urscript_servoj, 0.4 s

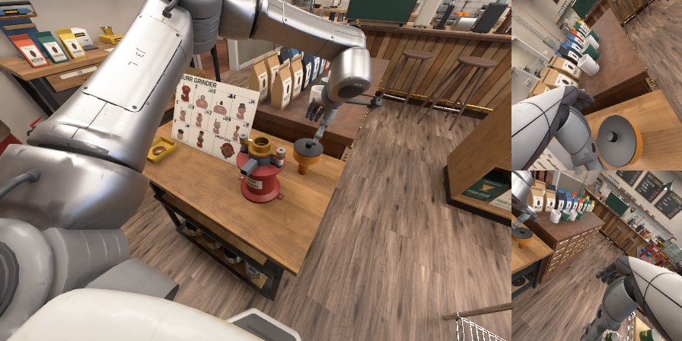R joints 16 106 31 109 -75 94 -150, 407 -389 443, 0 0 -100, 100 0 0, 104, tips 9 -10 133, 25 112 135, 7 113 135, -11 113 131. L joints 112 38 -104 80 -98 74 -101, 693 73 198, -7 16 -98, -96 -28 2, 104, tips 7 23 127, 25 -124 127, 7 -125 128, -11 -126 124. Torso joints 646. Base. Head 25 45. Camera 129 31 547, 64 30 -71, 42 -91 0
servoj([0.2829, 1.8581, 0.5347, 1.8969, -1.3085, 1.6364, -2.6112]) # right
rq_move(0) # right
set_thumb([0.009, -0.010, 0.133]) # right
set_index([0.025, 0.112, 0.135]) # right
set_middle([0.007, 0.113, 0.135]) # right
set_ring([-0.011, 0.113, 0.131]) # right
servoj([1.9602, 0.6666, -1.8196, 1.4024, -1.7037, 1.2830, -1.7674]) # left
rq_move(0) # left
set_thumb([0.007, 0.023, 0.127]) # left
set_index([0.025, -0.124, 0.127]) # left
set_middle([0.007, -0.125, 0.128]) # left
set_ring([-0.011, -0.126, 0.124]) # left
set_torso([0.646])
set_base([0.000, 0.000, 0.0000])
set_head([0.4327, 0.7912])

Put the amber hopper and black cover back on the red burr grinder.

servoj([0.2833, 1.8563, 0.5355, 1.8968, -1.3085, 1.6378, -2.6112]) # right
servoj([1.9081, 0.6291, -1.8457, 1.4114, -1.7711, 1.2454, -1.6949]) # left
set_thumb([0.007, 0.023, 0.126]) # left
set_index([0.025, -0.125, 0.128]) # left
set_ring([-0.011, -0.125, 0.124]) # left
